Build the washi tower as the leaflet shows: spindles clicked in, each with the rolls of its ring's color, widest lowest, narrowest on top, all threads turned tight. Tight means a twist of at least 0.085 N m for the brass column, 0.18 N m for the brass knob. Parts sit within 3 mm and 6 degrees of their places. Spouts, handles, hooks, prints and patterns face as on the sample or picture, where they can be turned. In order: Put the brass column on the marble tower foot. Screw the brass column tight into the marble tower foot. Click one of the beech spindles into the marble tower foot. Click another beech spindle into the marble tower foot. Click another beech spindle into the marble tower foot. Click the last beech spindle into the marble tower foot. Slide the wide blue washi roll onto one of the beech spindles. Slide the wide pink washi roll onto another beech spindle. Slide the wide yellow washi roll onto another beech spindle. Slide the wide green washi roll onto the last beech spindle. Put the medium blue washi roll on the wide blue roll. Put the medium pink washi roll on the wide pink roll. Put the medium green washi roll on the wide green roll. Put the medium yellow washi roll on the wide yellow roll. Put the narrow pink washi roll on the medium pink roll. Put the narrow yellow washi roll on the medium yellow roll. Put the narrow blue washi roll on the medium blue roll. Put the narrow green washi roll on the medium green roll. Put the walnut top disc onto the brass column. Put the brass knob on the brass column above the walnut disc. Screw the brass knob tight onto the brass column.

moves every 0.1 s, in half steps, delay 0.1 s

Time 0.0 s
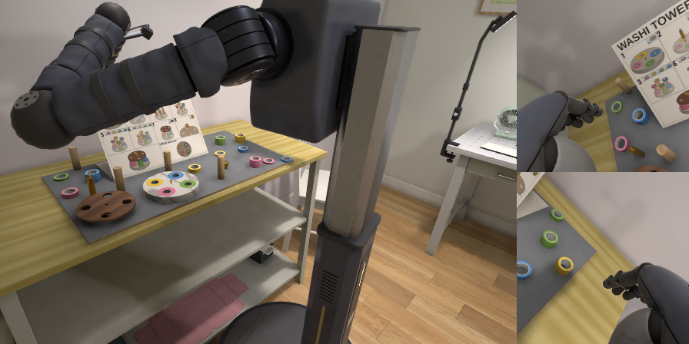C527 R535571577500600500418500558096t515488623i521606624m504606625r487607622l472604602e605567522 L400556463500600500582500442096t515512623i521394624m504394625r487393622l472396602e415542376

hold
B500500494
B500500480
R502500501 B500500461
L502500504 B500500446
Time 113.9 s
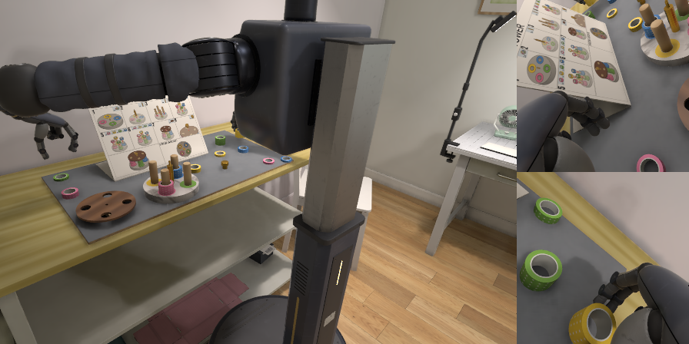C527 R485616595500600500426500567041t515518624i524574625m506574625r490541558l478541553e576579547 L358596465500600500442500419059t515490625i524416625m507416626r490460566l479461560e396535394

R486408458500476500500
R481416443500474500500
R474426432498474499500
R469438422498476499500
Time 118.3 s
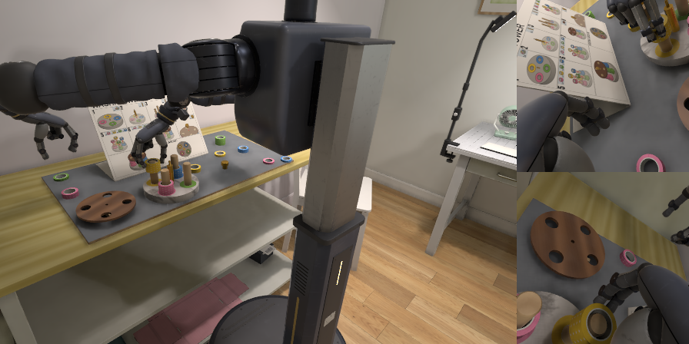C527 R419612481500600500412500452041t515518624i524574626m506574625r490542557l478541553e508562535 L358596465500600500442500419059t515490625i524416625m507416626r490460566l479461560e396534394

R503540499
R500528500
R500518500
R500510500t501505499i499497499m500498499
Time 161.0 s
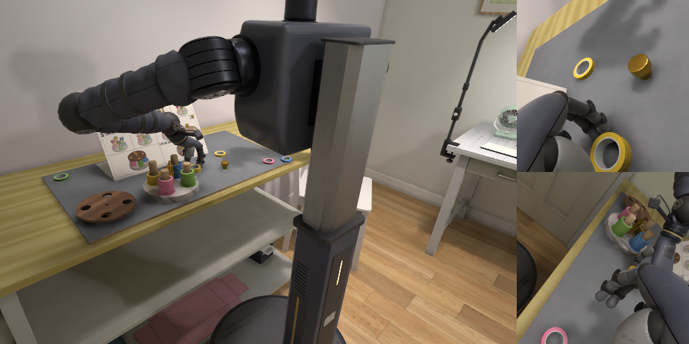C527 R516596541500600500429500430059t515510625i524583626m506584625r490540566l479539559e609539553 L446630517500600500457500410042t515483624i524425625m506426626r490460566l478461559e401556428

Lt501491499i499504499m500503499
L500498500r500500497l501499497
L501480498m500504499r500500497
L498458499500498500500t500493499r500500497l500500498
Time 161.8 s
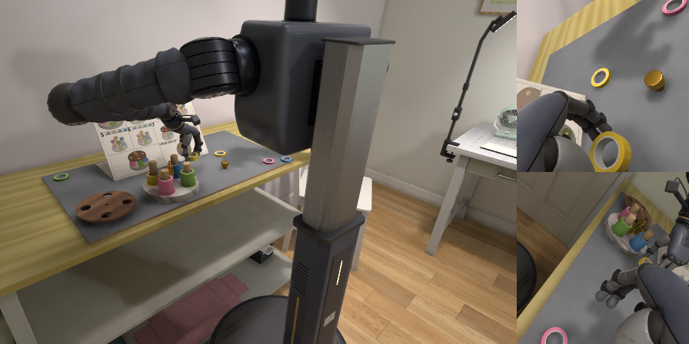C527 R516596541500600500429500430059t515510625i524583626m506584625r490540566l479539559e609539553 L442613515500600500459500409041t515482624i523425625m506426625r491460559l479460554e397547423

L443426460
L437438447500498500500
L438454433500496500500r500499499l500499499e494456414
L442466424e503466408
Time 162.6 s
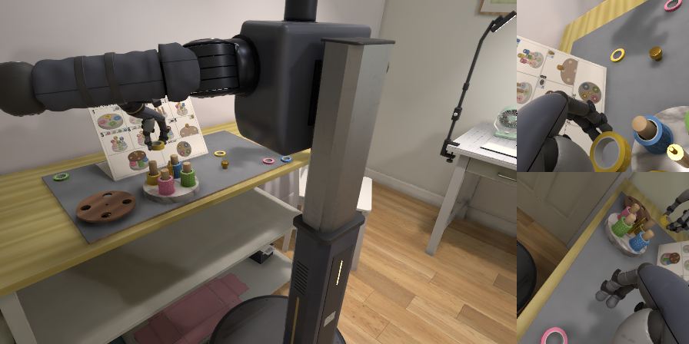C527 R516596541500600500429500430059t515510625i524583626m506584625r490540566l479539559e609539553 L420598485500600501463501407041t515482624i524426626m507426625r490459557l478458552e398533387

L494524464
L499522483
L500514496
hold
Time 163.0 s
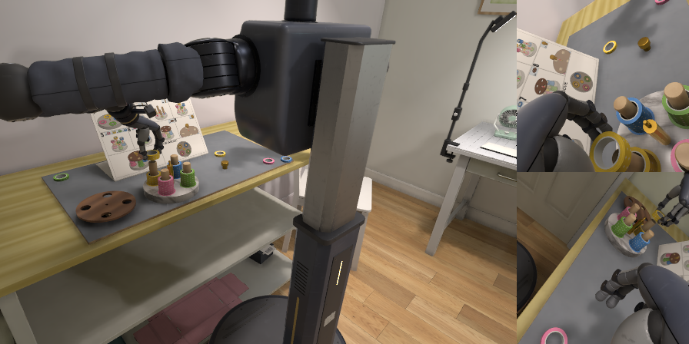C527 R516596541500600500429500430059t515510625i524583626m506584625r490540566l479539559e609539553 L420602480500600500464500407041t515482624i524426626m507426625r490459557l478458552e400533382

hold
hold
L500504500
L498510499
L498516499
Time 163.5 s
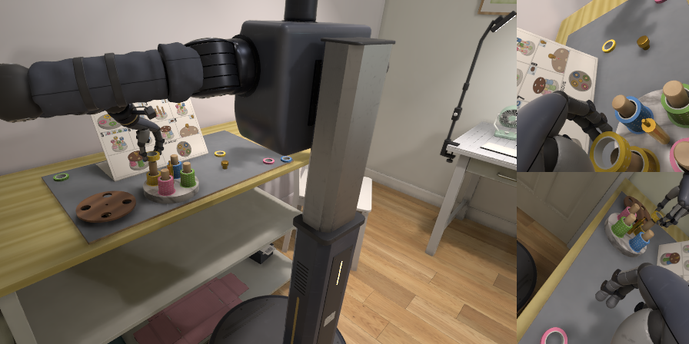C527 R516596541500600500429500430059t515510625i524583626m506584625r490540566l479539559e609539553 L420603480500600500464500407041t515482624i524426626m507426625r490459557l478458552e400534383

L500520500
L500522500
L500526500
L500532500
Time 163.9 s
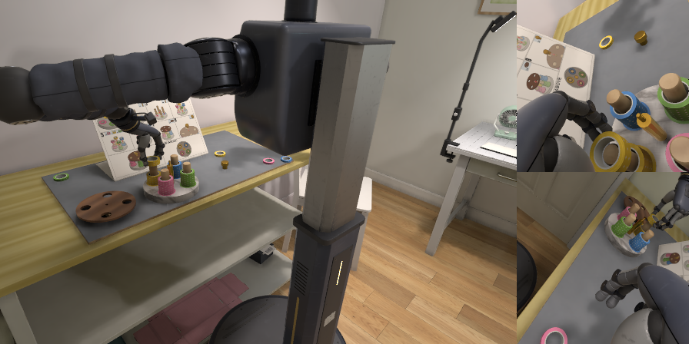C527 R516596541500600500429500430059t515510625i524583626m506584625r490540566l479539559e609539553 L420608480500600500464500407041t515482624i524426626m507426625r490459557l478458552e400535384

L500536500
L500532500
L500524500
L500516500t502493499r500499500
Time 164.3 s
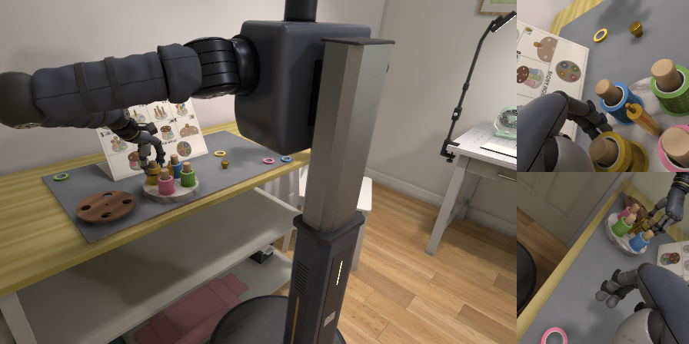C527 R516596541500600500429500430059t515510625i524583626m506584625r490540566l479539559e609539553 L419615480500600500464500407041t515482624i524426626m507426625r490459557l478458552e399538385

L501508498t501494499i500503499m500503499
Lt500498500i500501500m500501500
L500500500t499501500i500499500m500499500r500501500
Lt499502500i500498500m500497500
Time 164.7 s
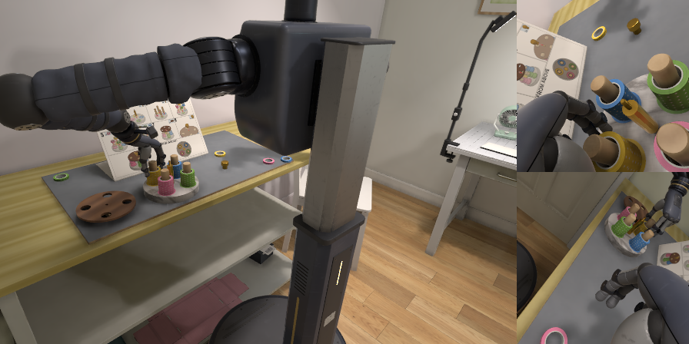C527 R516596541500600500429500430059t515510625i524583626m506584625r490540566l479539559e609539553 L419616480500600500464500407043t515483624i524425626m507426625r490458557l478458552e399538386

Lt500503500i500496500m500496500
Lt500504500i500495500m500496500
Li500495500m500495500r500500502l500501501
Lr500499504l501503503
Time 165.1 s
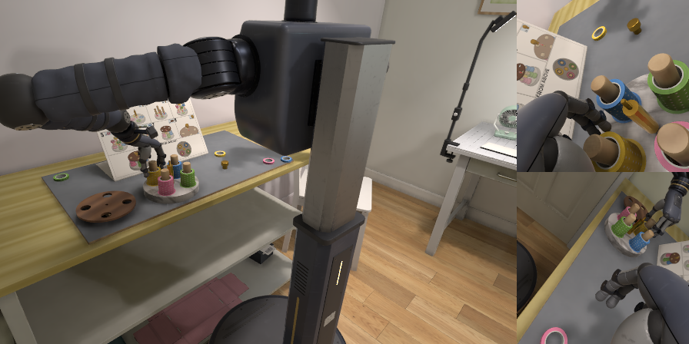C527 R516596541500600500429500430059t515510625i524583626m506584625r490540566l479539559e609539553 L419616480500600500464500407051t515487624i524420625m507421625r490459558l478459552e399538386

R500502500 L500498500r500501506l500501503
R500510500 L500484500r500500504l500501502
R500522500 L500464500t500503500i500498500m500498500l500500502
R500542500 L500442500r500500502
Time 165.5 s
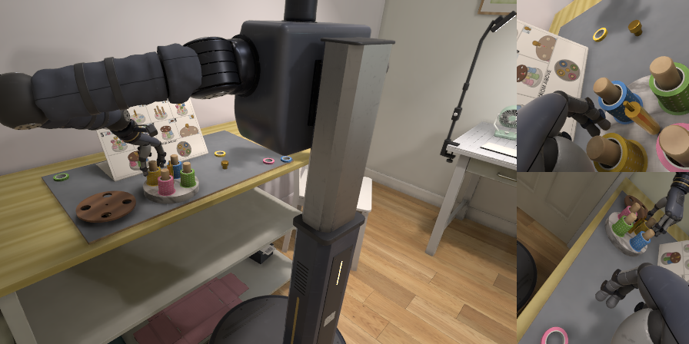C527 R516598541500600500429500430059t515510625i524583626m506584625r490540566l479539559e609539553 L419612480500600501464500407055t515488624i524418625m507418625r490459563l478461556e400537385

R500562500e491512504 L497428501l501500502
R500574500 L482424506500502500500r500500502
R500576500500500500500 L461432513500504500500r500501501l500500502
R500568500 L439454523498504499500l500500502e491484518
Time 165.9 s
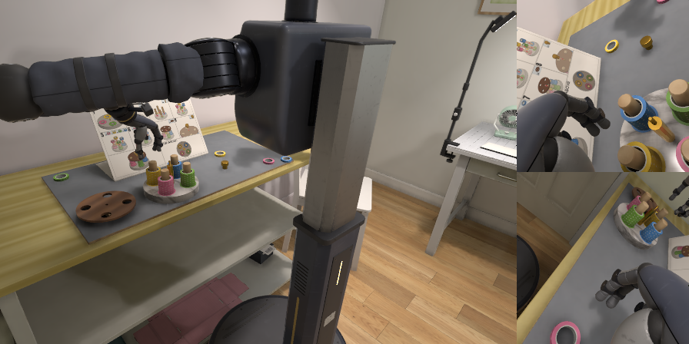C527 R516613541500600500429500430059t515510625i524583626m506584625r490540566l479539559e606543553 L415597482500600501462501407058t515490624i524417625m507417625r490459565l479461558e400533382

R500554500 L421476529498504499500
R500536500 L413490531500506500500
R500522500 L415498530500506500500
R500510500 L428504526
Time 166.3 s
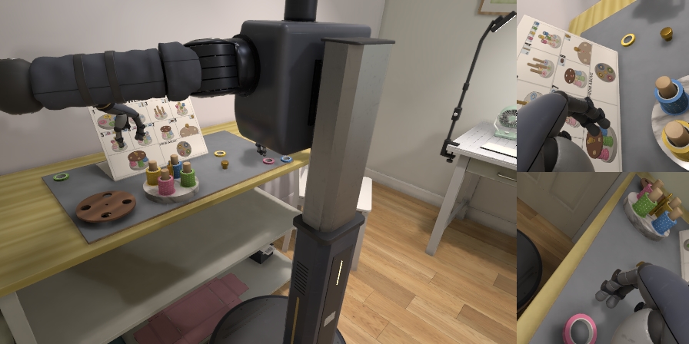C527 R516622541500600500429500430059t515510625i524583626m506584625r490540566l479539559e605547553 L398594488500600500459500409058t515490624i524417625m507417625r490460566l479461559e397533390

L443508519500502500500
L462510512
L479510508499502502500
L491506504
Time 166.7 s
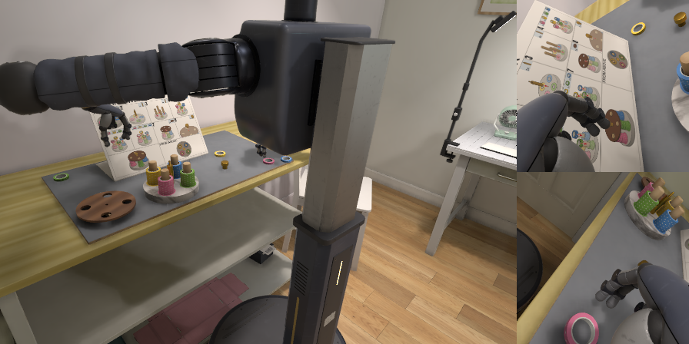C527 R516622541500600500429500430059t515510625i524583626m506584625r490540566l479539559e604547553 L389596491501600500457500410058t515490624i524417625m507417625r490460566l479461559e396535396

hold
hold
hold
R500510500t500504500i500496500m500496500
R500520500
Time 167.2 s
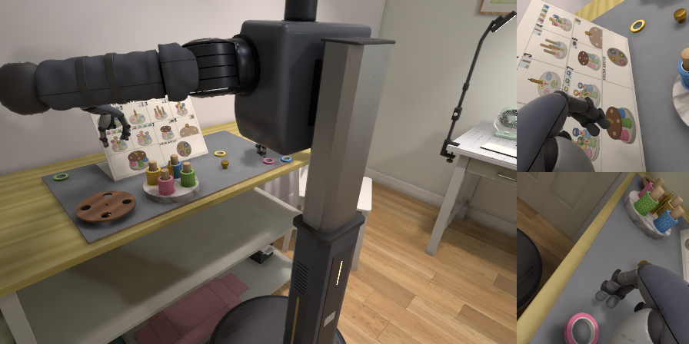C527 R516623541500600500429500430057t515510625i524582626m506583625r490540566l479539559e604547553 L388596491500600500457500410058t515490624i524417625m507417625r490460566l479461559e396535396

R498528499t500502500i499499500m500499500
R498530499499500502500t500507499i499497499m500497499r500500498l500500499
R500528500t500501500i500498500m500499500r500500499l500500501
R500522500t500505500i500496500m500496500r500500498l500500499
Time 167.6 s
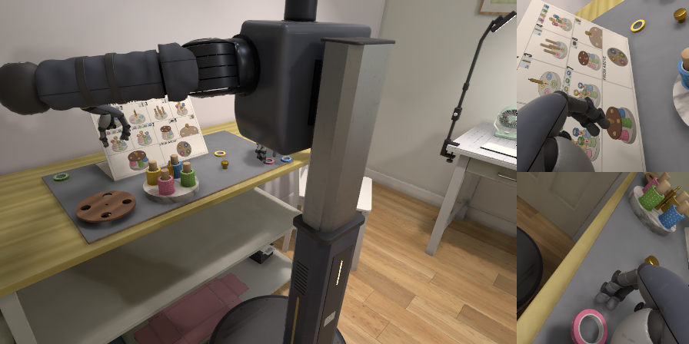C527 R516629541500600499429499430047t515516624i523578625m506579625r490540565l479539559e603550553 L388596491500600500457500410058t515490624i524417625m507417625r490460566l479461559e396535396

R500514500t500498500i500501500m500500501r500500501l500500501
R500508500t500503500i500496500m500496500
Rt500504500i500495500m500495500
hold
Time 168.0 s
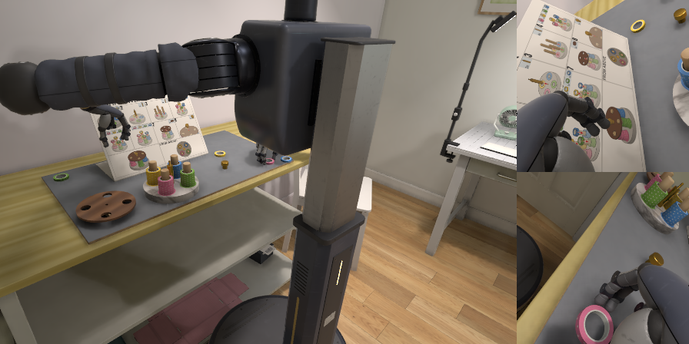C527 R516631541500600500429499430044t515517624i524575625m506576625r490540566l478539560e602551553 L388596491500600500457500410058t515490624i524417625m507417625r490460566l479461559e396535396

Rt499500500i500501500m500495500
Rt500503500i500499500m500499500
Rt500508499i500496499m500497499r500500498l501500498
Rr500500497l501500497
Rt500509499m500496499
Rr500500497l501500497
